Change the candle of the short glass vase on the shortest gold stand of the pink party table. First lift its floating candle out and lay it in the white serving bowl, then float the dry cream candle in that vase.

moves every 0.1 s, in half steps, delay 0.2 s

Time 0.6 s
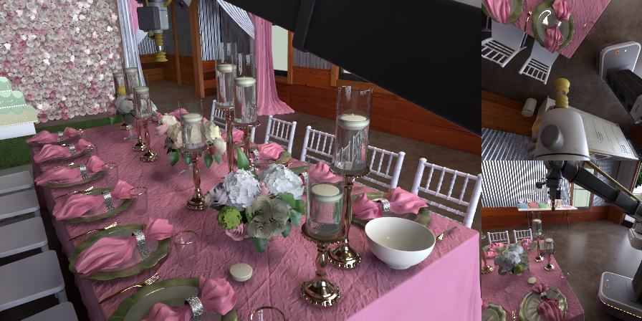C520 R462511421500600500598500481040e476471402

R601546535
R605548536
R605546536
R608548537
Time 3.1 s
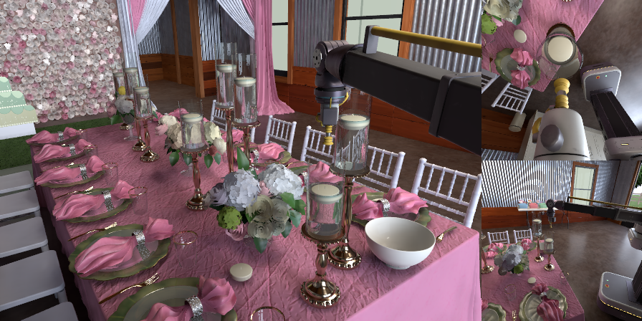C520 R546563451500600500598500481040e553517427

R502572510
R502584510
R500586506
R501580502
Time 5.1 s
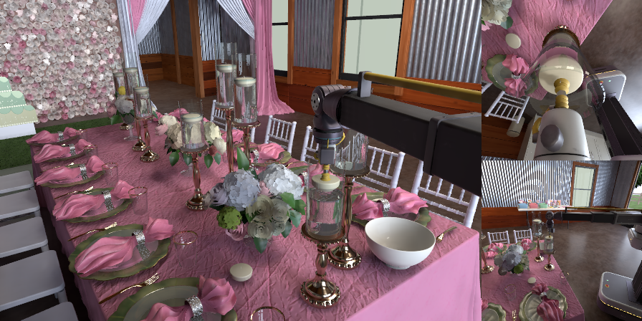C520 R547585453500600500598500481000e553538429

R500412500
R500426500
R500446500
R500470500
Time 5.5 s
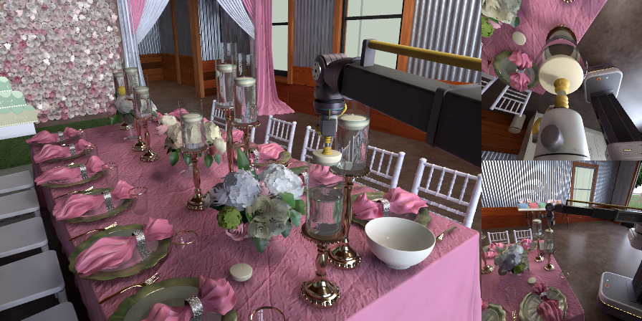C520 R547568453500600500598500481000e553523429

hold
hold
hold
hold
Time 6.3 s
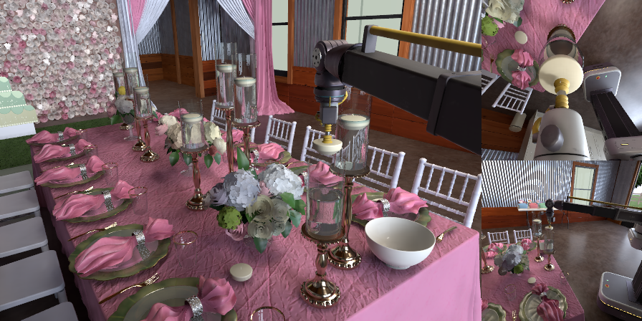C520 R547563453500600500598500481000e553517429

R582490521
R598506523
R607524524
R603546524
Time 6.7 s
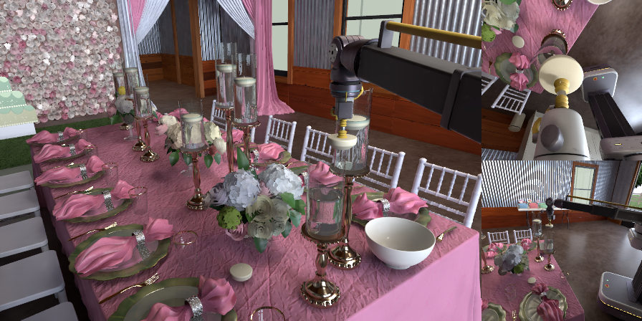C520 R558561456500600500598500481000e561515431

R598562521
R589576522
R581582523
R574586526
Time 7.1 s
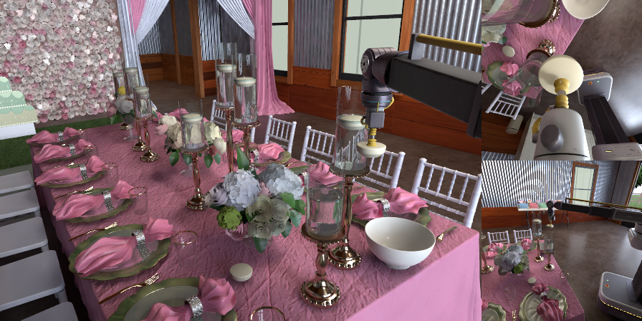C520 R577570460500600500598500481000e579522435

R571590529
R566592535
R564592540
R560592546
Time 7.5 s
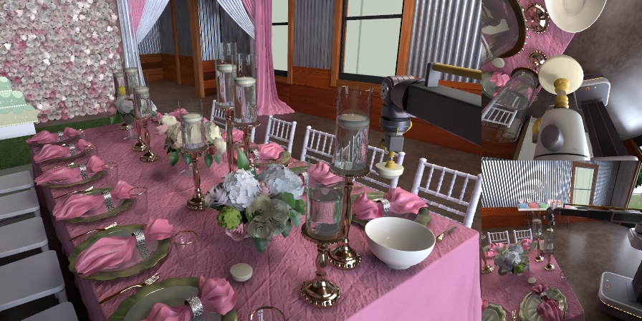C520 R591586466500600500598500481000e591536440

R557592549
R552590553
R548592555
R546592555
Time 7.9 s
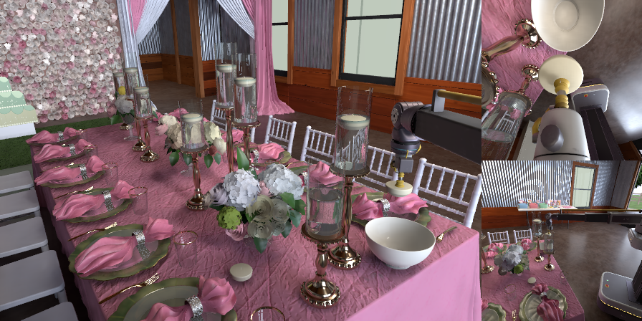C520 R603604475500600500598500481000e602552448

R541596553
R532594546
R524588536
R514570520
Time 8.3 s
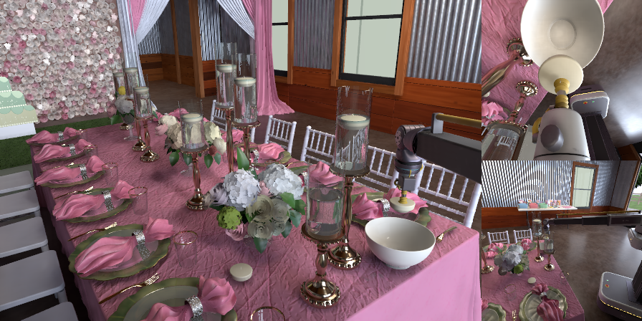C520 R611622485500600500598500481000e609568459

R506546511
R501524502
hold
hold
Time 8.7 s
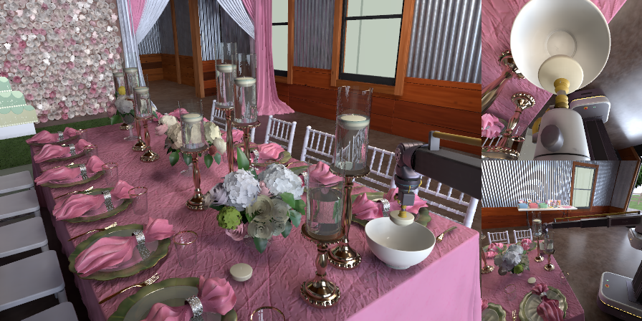C520 R613634489500600500598500481000e612581464

hold
hold
hold
hold
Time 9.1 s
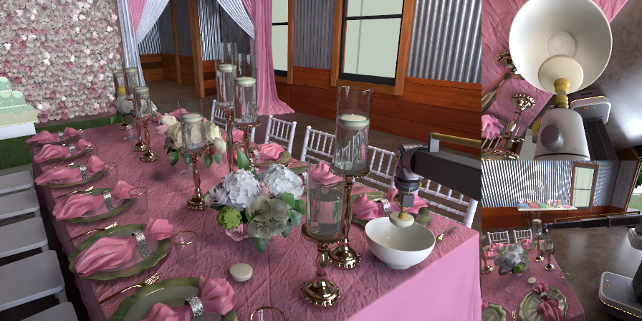C520 R613635489500600500598500481000e612582464

hold
hold
hold
hold
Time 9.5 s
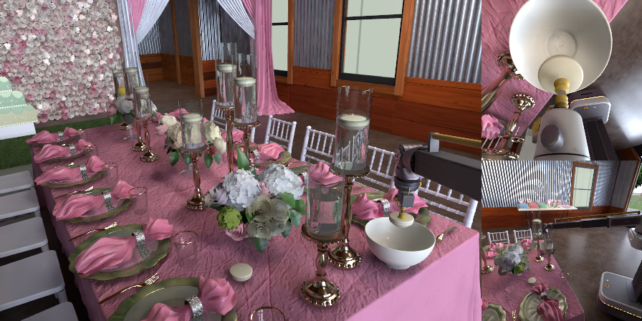C520 R613635489500600500598500481000e612582464

hold
hold
hold
R500502500
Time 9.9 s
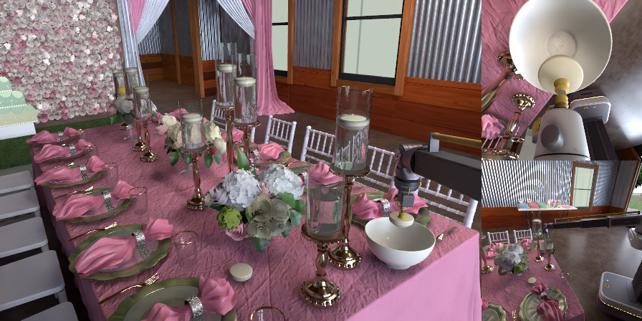C520 R613635489500600500598500481000e612582464

R500514500
R501530502
R501554504
R502572506
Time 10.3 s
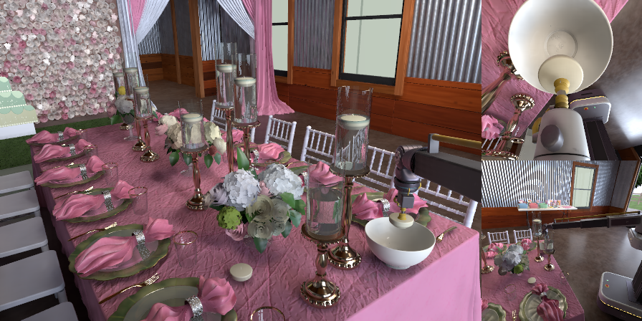C520 R613636489500600500598500481000e612582464

R502588506
R500590504
R501580502
R500564500
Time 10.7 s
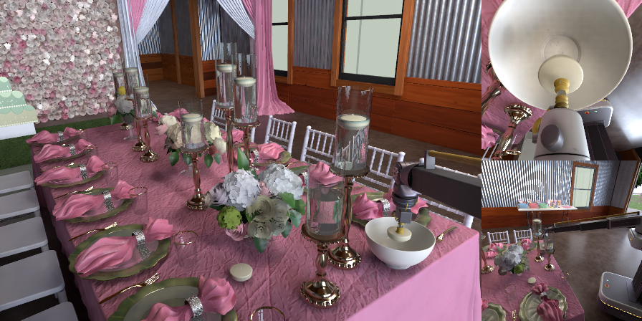C520 R614650490500600500598500481000e613594465

R500550500
R500540500
R500528500
R500520500
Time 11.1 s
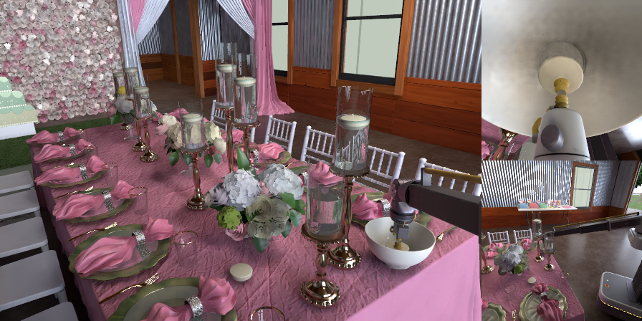C520 R613662490500600500598500481000e613606466

R500514500500500500530
hold
hold
hold
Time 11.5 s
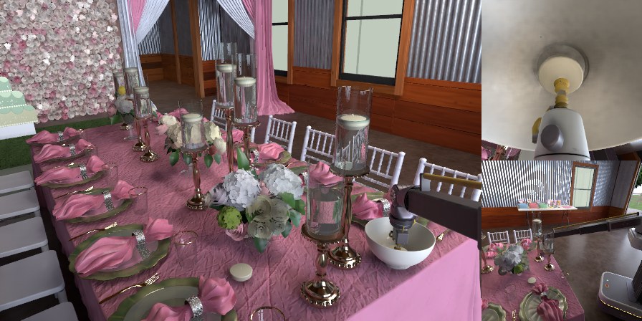C520 R614666490500600500598500481000e613610466

hold
hold
hold
hold
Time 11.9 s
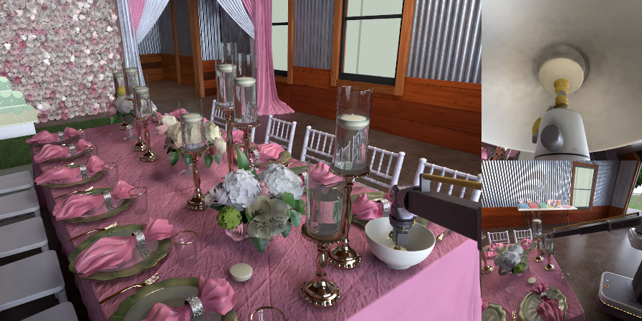C520 R614666490500600500598500481040e613610466

R499482498
R498462494
R490434480
R482418462
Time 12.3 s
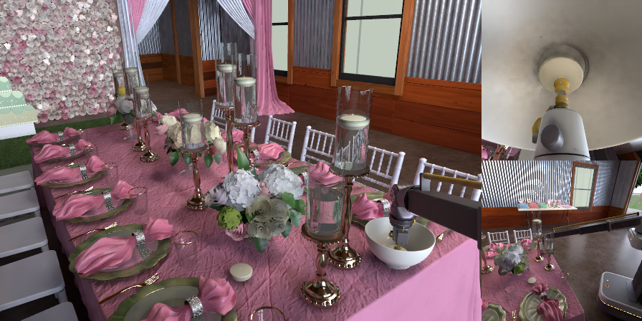C520 R613665490500600500598500481040e613610466

R469410439
R460416421
R450428410
R443440404
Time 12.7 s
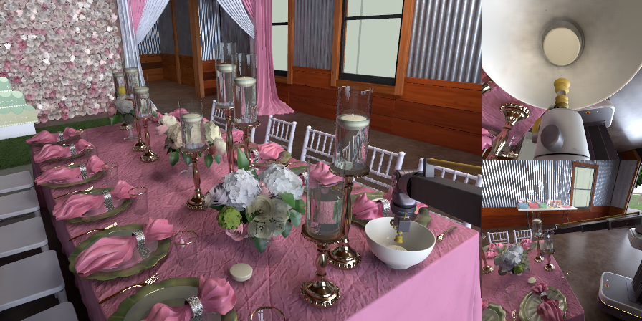C520 R609650482500600500598500481040e610597459

R433450401
R430458402
R424464404
R418470407
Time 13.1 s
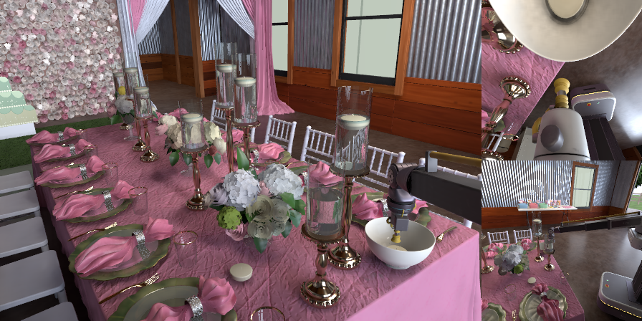C520 R598639464500600500598500481040e601585442

R413474411
R408478413
R404482418
R399486422
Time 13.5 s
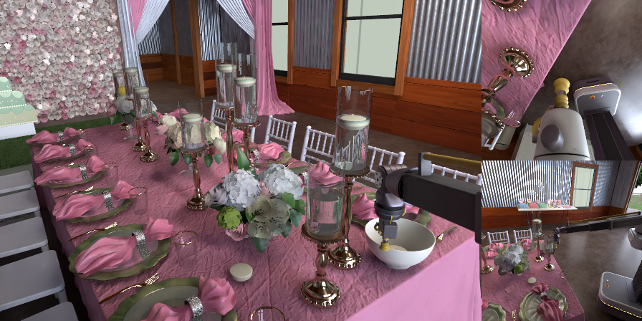C520 R583633446500600500598500481040e587580424

R393490431
R390494440
R383498449
R382504463
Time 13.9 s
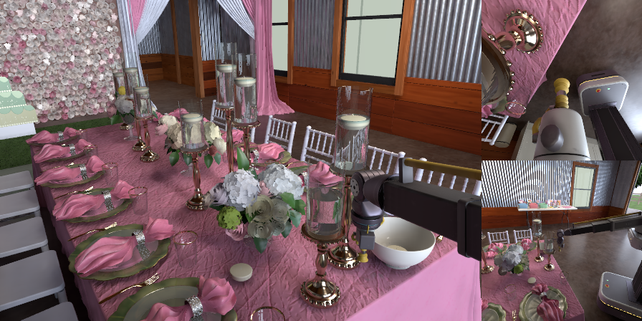C520 R564630432500600500598500481040e571577409

R379510483
R378516505
R385522534
R396528560
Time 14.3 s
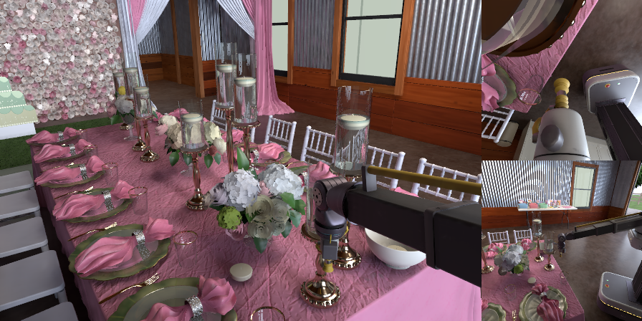C520 R541631426500600500598500481040e552577402

R412534584
R425538596
R438542604
R448544607
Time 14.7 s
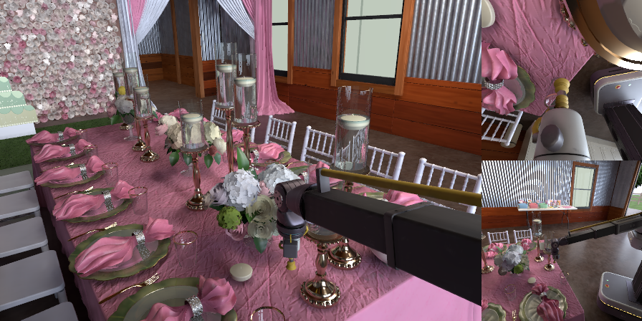C520 R522637437500600500598500481040e533582412

R460548604
R468548593
R479544565
R489536538
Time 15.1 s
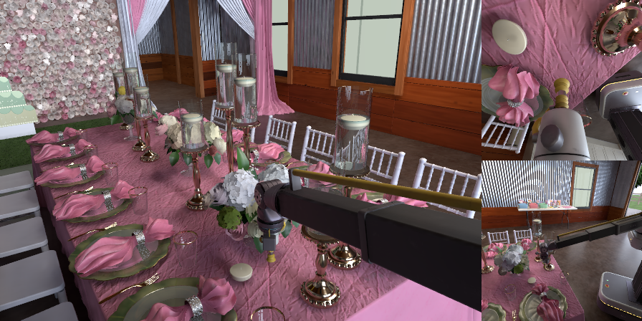C520 R513645457500600500598500481040e523590432

R497520516
R500508506
hold
hold
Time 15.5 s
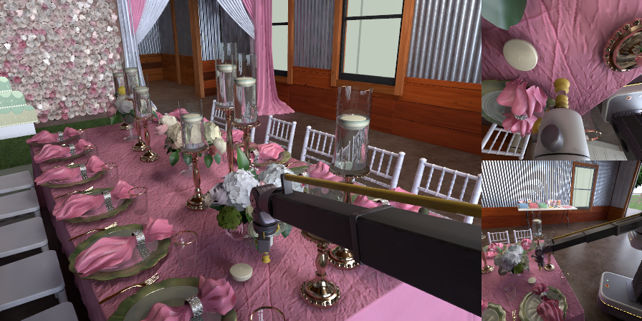C520 R510652464500600500598500481040e520596442

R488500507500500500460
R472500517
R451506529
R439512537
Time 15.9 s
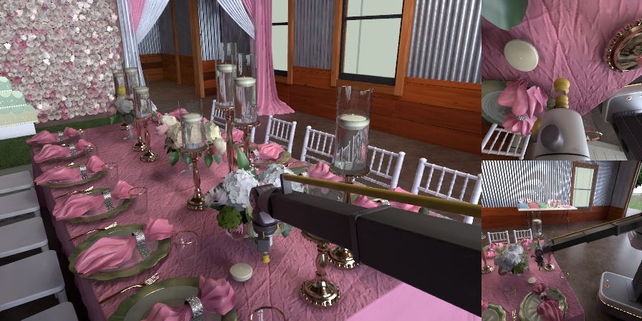C520 R509652465500600500598500481040e520597442

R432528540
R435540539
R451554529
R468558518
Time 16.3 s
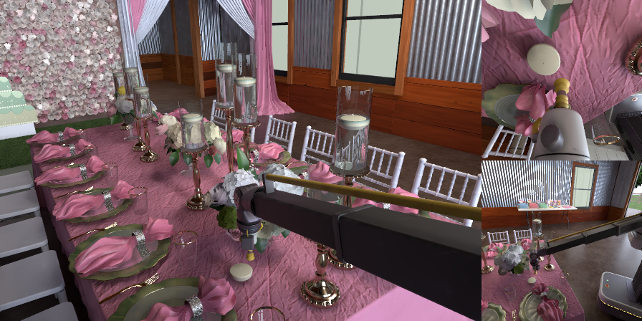C520 R498655471500600500598500481000e510599449

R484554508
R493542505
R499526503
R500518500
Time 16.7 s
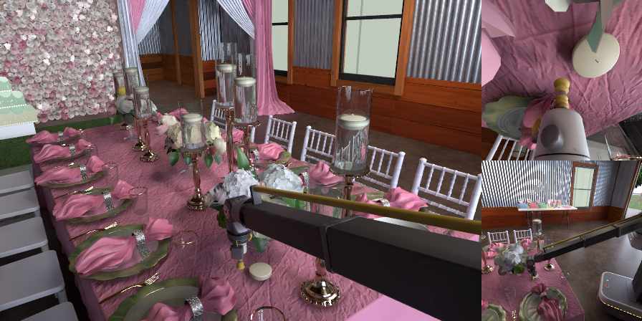C520 R492665475500600500598500481000e503609453

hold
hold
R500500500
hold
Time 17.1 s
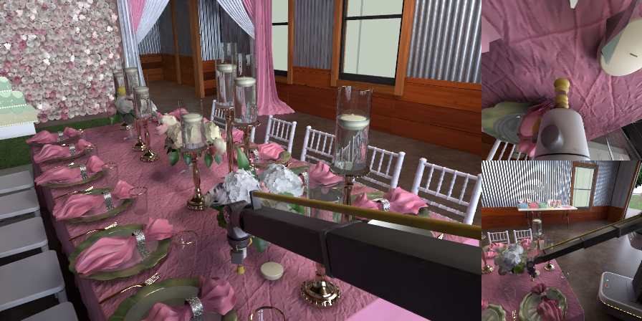C520 R492668475500600500598500481000e502612453

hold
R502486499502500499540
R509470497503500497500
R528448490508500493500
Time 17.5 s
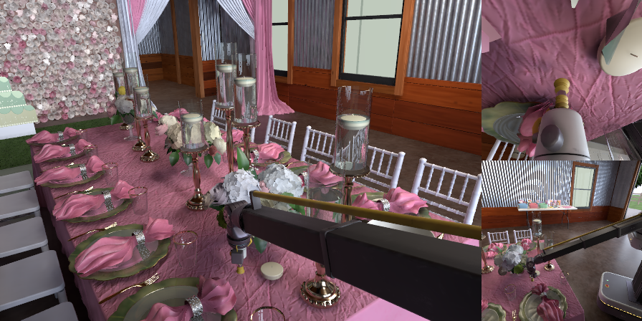C520 R492668475500600500598500481000e502612453

R549438484513500489500
R564438478518500485500
R570448476518500485500
R560464478511500490500
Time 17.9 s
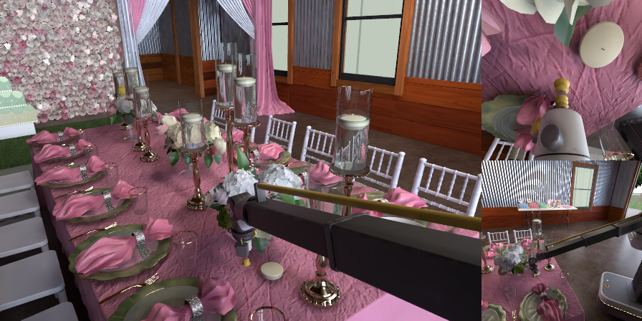C520 R498659473505600506598496481040e505605449

R544476486507500495500
R521488494
R508496497
hold
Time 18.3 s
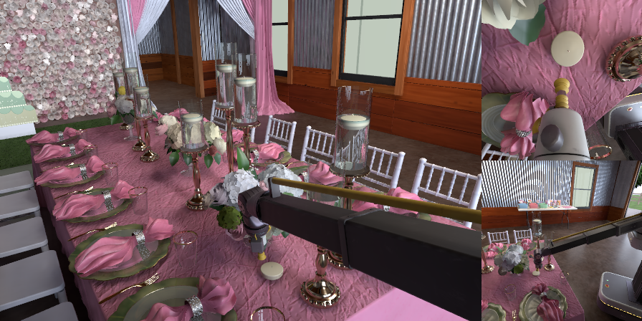C520 R508652469511599513598492480040e513598441

hold
R504516505499500498460
R509534512
R517556523
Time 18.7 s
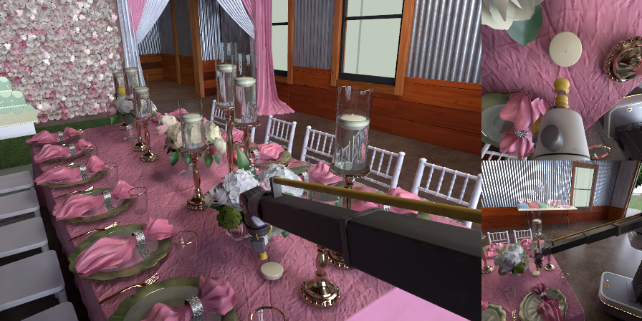C520 R509652469511598514598492480040e514598441

R523564528
R521562522
R511550513
R504534505
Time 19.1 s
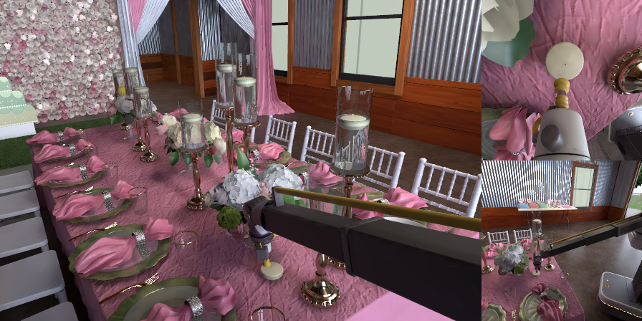C520 R512662473512598513598491480000e515606444

R503522501
R503512501
R500506500
hold
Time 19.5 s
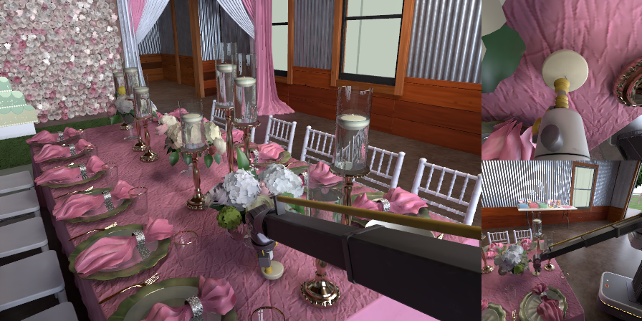C520 R513668474512598513598491480000e517613446

hold
R499492496
R499476492
R497450486
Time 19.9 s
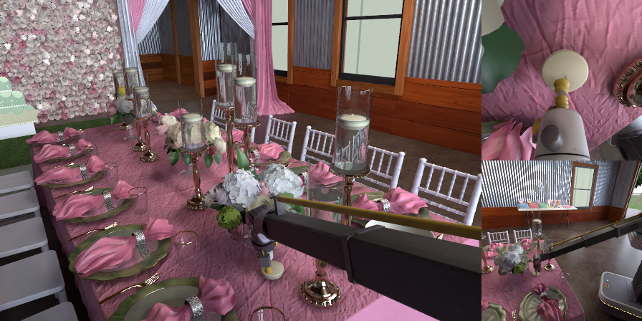C520 R513668474512598513598491480000e517613446

R496434484
R497440486
R499456492
R499474498
